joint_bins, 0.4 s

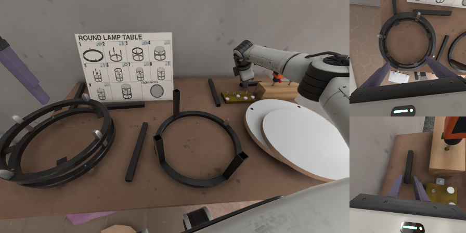R joints 87 40 -100 41 -118 69 -66, 654 -584 636, 23 -54 -81, -92 14 -36, 37. L joints 120 47 -95 88 111 -107 44, 465 271 857, 0 0 -100, 0 -100 0, 128. Torso joints 82. Base. Head -17 47. Camera 146 -23 1050, 65 -20 -73, -29 -96 0

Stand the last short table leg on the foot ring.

128 127 128 126 128 128 127 0 128 127 128 127 128 128 128 255 128 128 128 128 128 128
